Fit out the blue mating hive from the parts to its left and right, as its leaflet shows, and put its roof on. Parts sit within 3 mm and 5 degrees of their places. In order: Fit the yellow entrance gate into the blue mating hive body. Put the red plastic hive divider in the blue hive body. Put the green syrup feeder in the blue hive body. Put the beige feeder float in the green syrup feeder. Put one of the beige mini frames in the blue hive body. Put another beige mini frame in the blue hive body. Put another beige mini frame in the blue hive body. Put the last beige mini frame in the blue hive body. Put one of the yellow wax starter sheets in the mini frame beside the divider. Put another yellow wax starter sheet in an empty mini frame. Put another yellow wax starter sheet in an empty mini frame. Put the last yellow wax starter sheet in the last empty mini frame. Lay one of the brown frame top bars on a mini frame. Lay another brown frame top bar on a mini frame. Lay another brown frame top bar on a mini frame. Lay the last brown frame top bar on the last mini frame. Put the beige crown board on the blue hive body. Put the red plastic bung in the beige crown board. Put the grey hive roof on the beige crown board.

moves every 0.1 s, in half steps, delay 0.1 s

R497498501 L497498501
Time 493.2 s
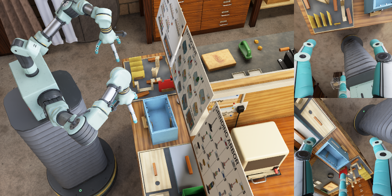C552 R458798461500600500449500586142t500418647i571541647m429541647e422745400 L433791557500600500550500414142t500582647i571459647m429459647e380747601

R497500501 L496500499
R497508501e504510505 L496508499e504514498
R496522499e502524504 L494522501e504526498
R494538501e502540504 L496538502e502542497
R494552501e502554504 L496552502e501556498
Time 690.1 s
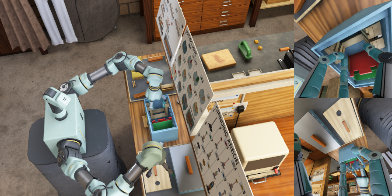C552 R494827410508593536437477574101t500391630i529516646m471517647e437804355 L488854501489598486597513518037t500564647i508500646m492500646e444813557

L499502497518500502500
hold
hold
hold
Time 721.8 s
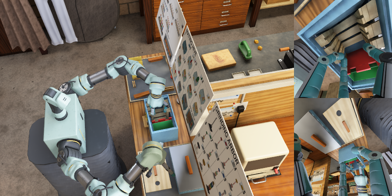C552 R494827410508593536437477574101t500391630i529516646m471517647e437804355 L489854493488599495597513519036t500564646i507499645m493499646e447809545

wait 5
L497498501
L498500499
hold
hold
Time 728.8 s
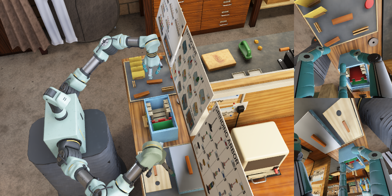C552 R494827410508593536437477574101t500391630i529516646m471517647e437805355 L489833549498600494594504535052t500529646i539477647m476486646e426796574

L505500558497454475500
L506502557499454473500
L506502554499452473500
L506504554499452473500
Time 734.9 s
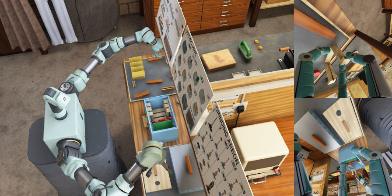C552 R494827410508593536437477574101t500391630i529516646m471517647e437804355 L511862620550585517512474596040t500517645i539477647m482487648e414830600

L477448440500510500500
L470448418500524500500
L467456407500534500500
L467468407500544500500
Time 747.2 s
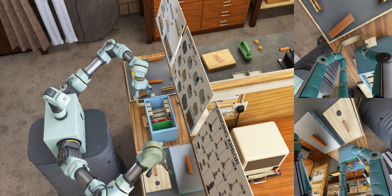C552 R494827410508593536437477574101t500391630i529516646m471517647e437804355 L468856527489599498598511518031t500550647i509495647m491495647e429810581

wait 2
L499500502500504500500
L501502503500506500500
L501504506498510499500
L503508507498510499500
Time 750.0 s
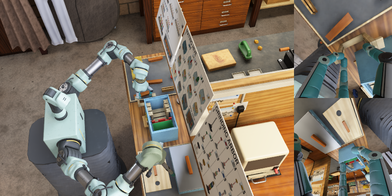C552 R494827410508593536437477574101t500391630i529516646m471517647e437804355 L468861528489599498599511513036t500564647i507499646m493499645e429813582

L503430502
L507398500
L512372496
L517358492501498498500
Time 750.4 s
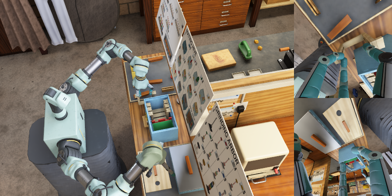C552 R494827410508593536437477574101t500391630i529516646m471517647e437804355 L469853528489599498599511513036t500564646i507499646m493499645e428808580

L523356484501496498500
L527364473
L531388456500496500500
L536414437500496500500
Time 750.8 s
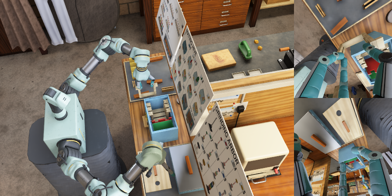C552 R494827410508593536437477574101t500391630i529516646m471517647e437804355 L473832526490599498598511514036t500564646i507499646m493499645e427793571

L542444413500496500500
L549466391
L554486373501496498500
L554500366499496497500
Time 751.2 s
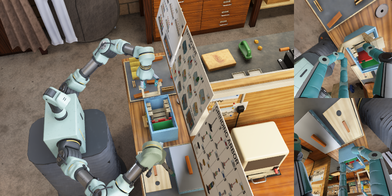C552 R494827410508593536437477574101t500391630i529516646m471517647e437804355 L479821514489599498598511516036t500564646i507499646m493499645e430785554

L552514369499496497500
L545522379
L535526406
L525526433
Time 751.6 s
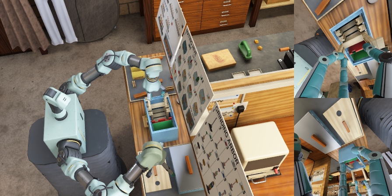C552 R494827410508593536437477574101t500391630i529516646m471517647e437804355 L488822494490599498598511518036t500564646i507499646m493499645e437786532

L512520463
hold
hold
hold
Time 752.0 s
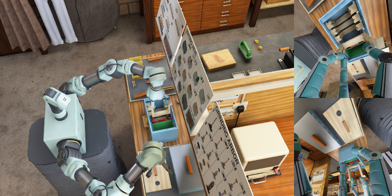C552 R494827410508593536437477574101t500391630i529516646m471517647e437804355 L491826485490599498598510518036t500564646i507499646m493499645e440790522

hold
hold
hold
hold
hold
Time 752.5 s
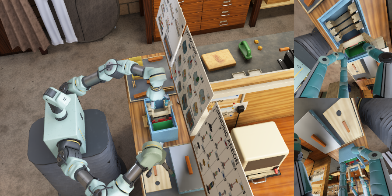C552 R494827410508593536437477574101t500391630i529516646m471517647e437804355 L491826485490599498598510518036t500564646i507499646m493499645e440790522

hold
hold
L492498505
hold
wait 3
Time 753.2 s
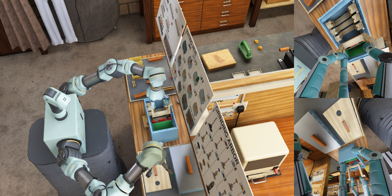C552 R494827410508593536437477574101t500391630i529516646m471517647e437804355 L491826485490599498598510518036t500564646i507499646m493499645e440790522

L497502505499498504500
L497508505500498507500
L497526505500498507500
L495546504
L495564504
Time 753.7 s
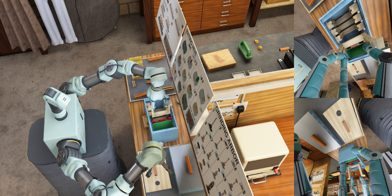C552 R494827410508593536437477574101t500391630i529516646m471517647e437804355 L491827485487599498597513519036t500564646i507499646m493499645e440790521

L493572503
L496576502
L494574501
L496564499
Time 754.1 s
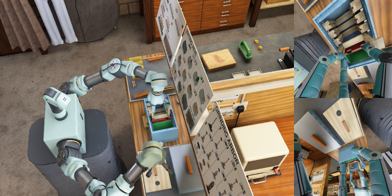C552 R494827410508593536437477574101t500391630i529516646m471517647e437804355 L491838486487599498597514519036t500564646i507499646m493499645e443796528

L494550501
L494530501
L496514502
hold
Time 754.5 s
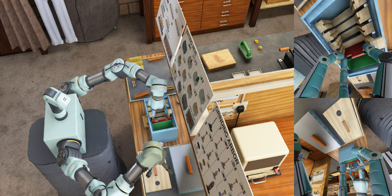C552 R494827410508593536437477574101t500391630i529516646m471517647e437804355 L491847485487599498597514519036t500564646i507499646m493499645e446801532

hold
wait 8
L499496502
hold
hold
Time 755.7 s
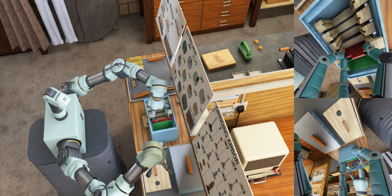C552 R494827410508593536437477574101t500391630i529516646m471517647e437804355 L491847485487599498597514519036t500564646i507499646m493499645e446802533

hold
hold
L496500502497500498500e506514506
L496502502494500494500
L496504502491500492500
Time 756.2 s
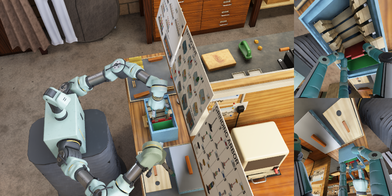C552 R494827410508593536437477574101t500391630i529516646m471517647e437804355 L491847485487599498597513519036t500564646i507499646m493499645e446802532

L498502503490500489500
L497506501
L497508501
L496508499
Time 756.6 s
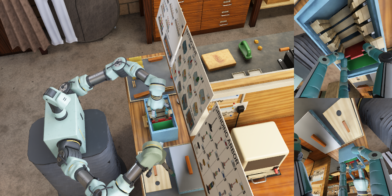C552 R494827410508593536437477574101t500391630i529516646m471517647e437804355 L491848485491599493598510519036t500564646i507499646m493499645e446804538

L494508501
L494506501
L493508503
L496510502499500502500
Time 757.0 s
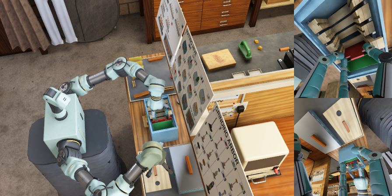C552 R494827410508593536437477574101t500391630i529516646m471517647e437804355 L491850485492599493598509518036t500564646i507499646m493499645e447805539

L498512503498500503500
L499514502498500506500
L499514502498500506500
L499510502498500506500
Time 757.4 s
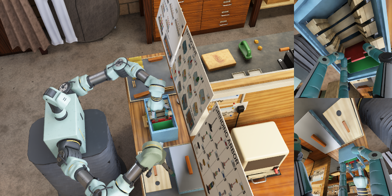C552 R494827410508593536437477574101t500391630i529516646m471517647e437804355 L491852485491599492598511518036t500564646i507499646m493499645e447807539

hold
L497500505
L496498507
L495498508
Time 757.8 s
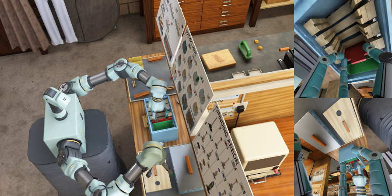C552 R494827410508593536437477574101t500391630i529516646m471517647e437804355 L491853485488599492597514518036t500564646i507499646m493499645e448808538

hold
L495500504
L496500502
L497502501504500501500
L497502501507500500500
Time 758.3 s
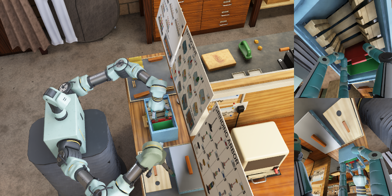C552 R494827410508593536437477574101t500391630i529516646m471517647e437804355 L491853486488599492597513518036t500564646i507499646m493499645e448808539

L498502499511500502500
L498502499511500502500
hold
hold
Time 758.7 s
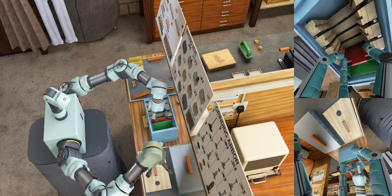C552 R494827410508593536437477574101t500391630i529516646m471517647e437804355 L491854486487599496597513518036t500564646i507499646m493499645e448807536

hold
hold
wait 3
Lt500481499i503498500m497498500
Lt500480500i505497500m495497500
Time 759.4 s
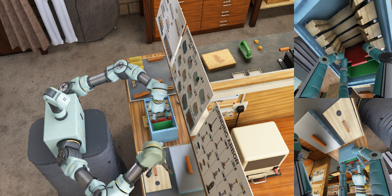C552 R494827410508593536437477574101t500391630i529516646m471517647e437804355 L491854486487599498597514519036t500564646i507499646m493499645e448807535

Li506498500m494498500
Li504500500m495500500
Li500501500m497501500
Li497501500m499502501
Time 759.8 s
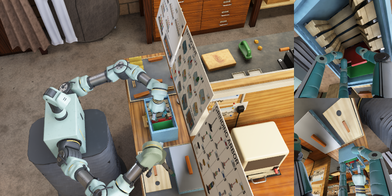C552 R494827410508593536437477574101t500391630i529516646m471517647e437804355 L491854486487599498597514519029t500544646i512497645m489497644e448807535

Lt500500499m502502501
Lm506504500
Lm508503500
Lm504500500
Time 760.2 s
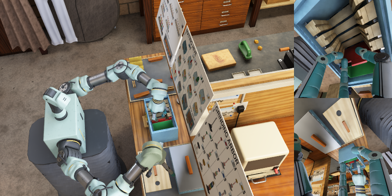C552 R494827410508593536437477574101t500391630i529516646m471517647e437804355 L491854485487599498597514519026t500544646i510498646m490499645e448807535

Li499498501m499496501
Lm497495501
Li499498501
Li499496501
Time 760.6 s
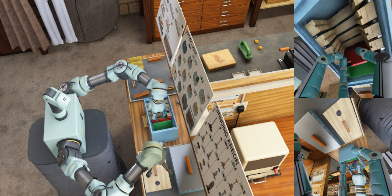C552 R494827410508593536437477574101t500391630i529516646m471517647e437804355 L491854485487599498597514519024t500544645i509498646m493498646e448807535

Li499494501m498496501
L499498502i499493501m497495502
L502498501i499492501m496494502
L500488500m496494502
L494478498i500494501
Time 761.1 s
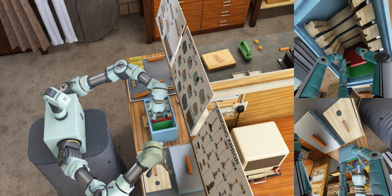C552 R494827410508593536437477574101t500391630i529516646m471517647e437804355 L492854486487599498597513519027t500544645i508494647m491495647e448807535

L483458496i501497500m498498501
L474446495
L473444497i500504499m503504499
L478452500m503504499
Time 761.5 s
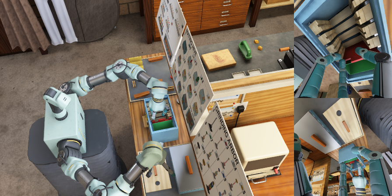C552 R494827410508593536437477574101t500391630i529516646m471517647e437804355 L491850485487599498597514519031t500544645i508491647m489492648e447804534

L487470501i500504500
L492482502
hold
hold
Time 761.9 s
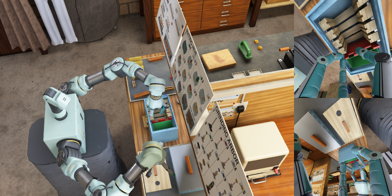C552 R494827410508593536437477574101t500391630i529516646m471517647e437804355 L489844485487599498597513519027t500544645i509495647m491495647e445800533

hold
hold
hold
L492498519t500493501i508496500m492495500
L487496539500498500500t500489501
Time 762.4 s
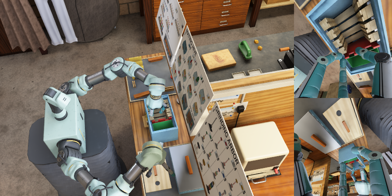C552 R494827410508593536437477574101t500391630i529516646m471517647e437804355 L488844485487599498597514519026t500544645i509495647m491495647e445800533

L476492573500492500500t500489501i507496500
L468490601501482498500t500489500
L464490617501470498500t500488500
L462492621501460498500t500488500
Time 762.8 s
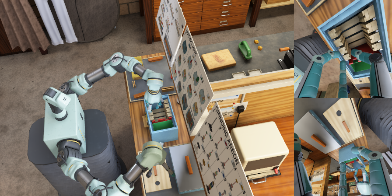C552 R494827410508593536437477574101t500391630i529516646m471517647e437804355 L486843495487599497596513523029t500530646i516491647m484491647e443799542

L464494615503452499500t500498499i496502498m504502498
L466498607503448499500t500492496i487508493m513508493e466518597
L469502599503448499500t500499500i498501499m502501499
L471506593503448499500t500491498i493504496m507504496
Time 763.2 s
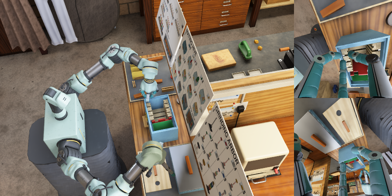C552 R494827410508593536437477574101t500391630i529516646m471517647e437804355 L481843512489599495588512546013t500521644i510495644m490494644e437800560

L473508590503448499500t500487495i488506492m512507492
L473508585504446498500t500501502i506496503m494496503
L474510583504446498500t500504503
L475510582504448498500
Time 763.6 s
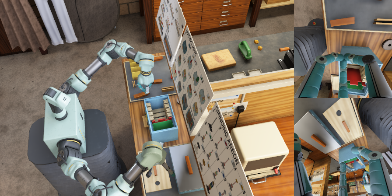C552 R494827410508593536437477574101t500391630i529516646m471517647e437805355 L477844526491599494572510569006t500514644i508496643m492496643e432803573

L476512580503448499500
L476512580503448499500
L476512580503448499500
L475512582502446497500m499500500
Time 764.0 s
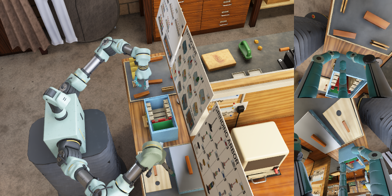C552 R494827410508593536437477574101t500391630i529516646m471517647e437805355 L474846538494600494550509586021t500519647i516491646m484491647e425806583

L474512583502446497500
L475514586502446497500
L475516589503448499500
L473516592503448499500
